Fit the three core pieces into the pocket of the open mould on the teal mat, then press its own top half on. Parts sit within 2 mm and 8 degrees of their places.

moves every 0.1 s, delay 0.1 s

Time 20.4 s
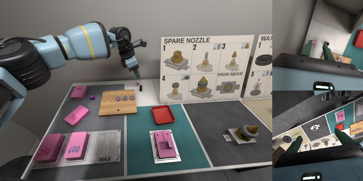C545 R582504265501600500400501509110e624485211 L503585365537593507520499402037e431532303 E506545

hold
hold
hold
L501505501
L501510501
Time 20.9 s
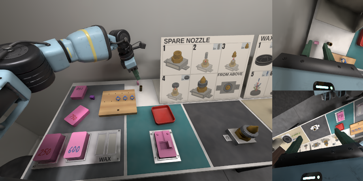C545 R582504265501600500400501509110e624485211 L502588366537593506518500402037e432534304 E506545

L501514500
L501515500500500499497
L501515500
L500514500
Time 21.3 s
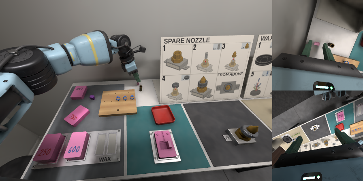C545 R582504265501600500400501509110e624485211 L503593366537593506518500402037e432537304 E506545

L500514500
L500511500
L500506500
L500502500
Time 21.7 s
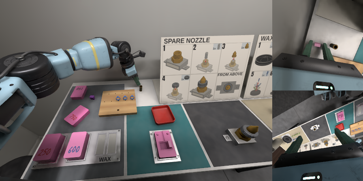C545 R582504265501600500400501509110e624485211 L503599366538592507518500402034e432540304 E506545

L500500500500500500497
hold
L500500500500500500485
hold
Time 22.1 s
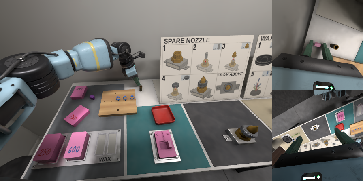C545 R582504265501600500400501509110e624485211 L503599366538592507518500402031e432540304 E506545

hold
hold
hold
L500492500
L500483500
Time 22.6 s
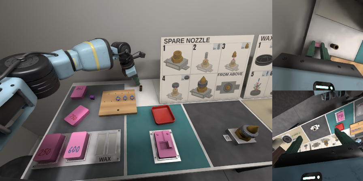C545 R582504265501600500400501509110e624485211 L503599366538592507518500402019e432540304 E506545

L501472498
L501465493
L504468480
L508476466500501500500e480477496
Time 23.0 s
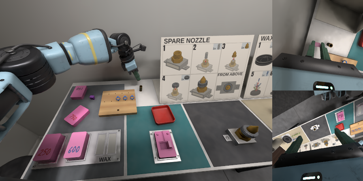C545 R582504265501600500400501509110e624485211 L503588365538592507518500402019e431534304 E506545

L510487456e480480495
L511496451500502500500e481486495
L512501449e485488495
L512500449500502500500
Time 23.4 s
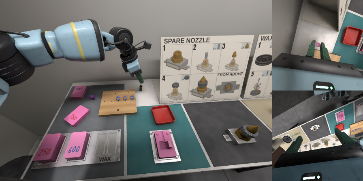C545 R582504265501600500400501509110e624485211 L507582347538592507517500401019e422526301 E506545

L511501449
L512500449499502500500
L512500449
L512500449500502500500
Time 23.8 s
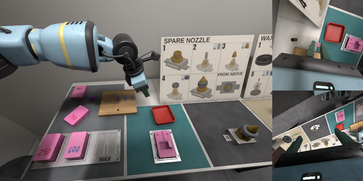C545 R582504265501600500400501509110e624485211 L513582325537593506514501401019e418521299 E506545

L512500450e506485497
L512500449499502500500e510486498
L512500449499502500500e514486498
L511501450e517487498
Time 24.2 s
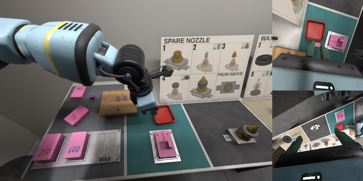C545 R582504265501600500400501509110e624485211 L518582303537593505512501401019e421515298 E506545

L510503454500501500500e519489498
L509505460500502500500e519492499
L507510473e516498501
L504516485e512505503
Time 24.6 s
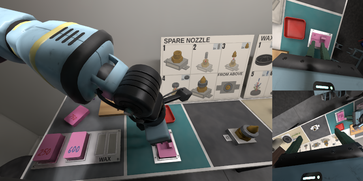C545 R582504265501600500400501509110e624485211 L523583283537593505510501401019e430510298 E506545

L501518494e508507503
L501514498e504506503
L500508500e501504502
L500503500e499502501
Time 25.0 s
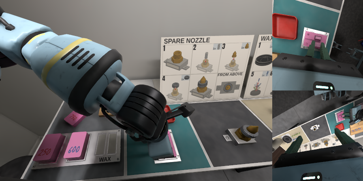C545 R582504265501600500400501509110e624485211 L524590279537593504510501400019e434513299 E506545

Le499499500
hold
L500500500
L499505501499500500500
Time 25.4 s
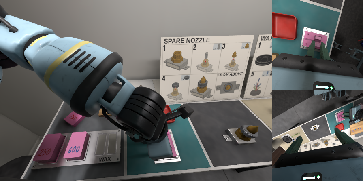C545 R582504265501600501400501509110e624485211 L524590279538593504510501400019e434513299 E506545

L499508501
L499508501
L500507501
L500507500
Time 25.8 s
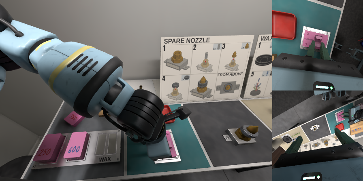C545 R582504265501600500400501509110e624485211 L523593279538593503510500400019e434515300 E506545

L500506500
L500504500
hold
hold
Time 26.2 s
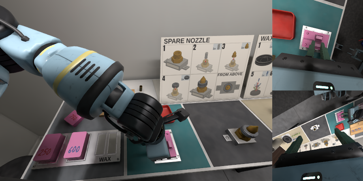C545 R582504265501600501400501509110e624485211 L523595279538593503510500400019e434516300 E506545

L500502500500500500511
hold
hold
hold
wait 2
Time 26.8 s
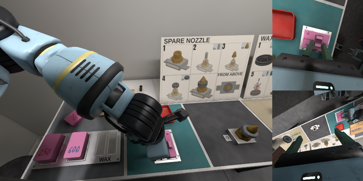C545 R582504265501600500400501509110e624485211 L523595279538593503510500400029e434516300 E506545

L500493499
L499484500
L492475506500496500500
L483473514500492500503e475483492
L472482523500486499500e465488491
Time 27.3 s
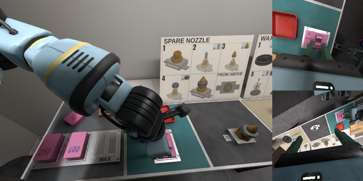C545 R582504265501600500400501509110e624485211 L522589280538593504512500401030e431513299 E506545

L462494529500481498500e457495490
L457500532500478498500e455501489
L457500533501478499503e457503488
L458500533501479499500e459503486
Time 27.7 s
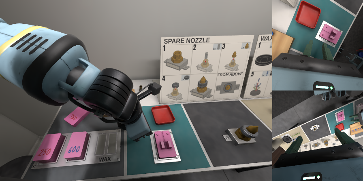C545 R582504265501600500400501509110e624485211 L507584292537592514537499407033e413510294 E506545

L458500533501479499500e461503484
L457500533501478499500e464505483
L456500533501478499504e467508483
L456500533501478499500e469506482
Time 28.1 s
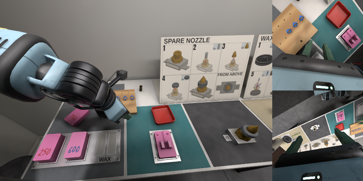C545 R582504265501600500400501509110e624485211 L488584306532591527565499424036e396512287 E506545

L456500533501478499500
L457500533502478499500
L456500533502479500503
L456500532501479500500
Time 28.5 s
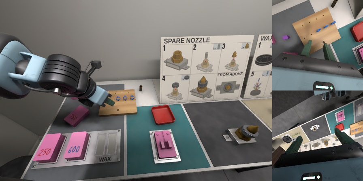C545 R582504265501600501400501509110e624485211 L469584320523590538586499450040e383516279 E506545

L456501531501478500500
L459502529502480500500
L464504526502483500500
L477509517501489500500
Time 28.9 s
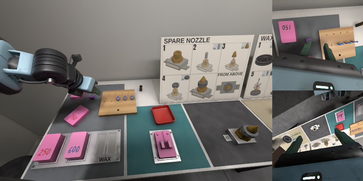C545 R582504265501600501400501509110e624485211 L450585333511589545598499479043e376521274 E506545

L491513507500495500500
L498509502
hold
L501501499
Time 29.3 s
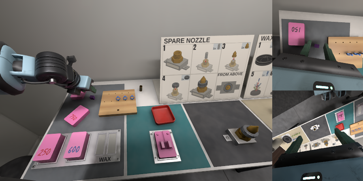C545 R582504265501600500400501509110e624485211 L443589338506589546599499489043e375523274 E506545

hold
hold
L501504499501500500500e502498501
L501508498501500501494
